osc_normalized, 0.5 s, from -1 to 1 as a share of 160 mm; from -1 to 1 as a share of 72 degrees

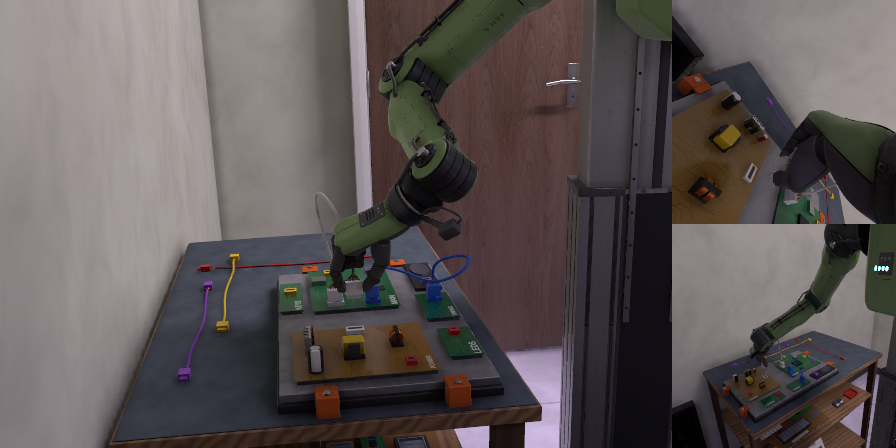R 220 -506 892, -36 -16 -92, 20 -98 10, 10, tips 14 31 124, 16 66 126, 7 45 63, -11 43 56. Base. Camera 1229 -405 1271, -96 -12 -27, -11 99 -5

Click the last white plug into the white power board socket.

[-0.001, 0.002, -0.143, 0.000, 0.000, 0.000, 1.00, 0.000, 0.000, 0.000, 0.000, 0.000, 0.000, 0.000, 0.000, 0.000, 0.000, 0.000, 0.000, 0.000, 0.000, 0.000]
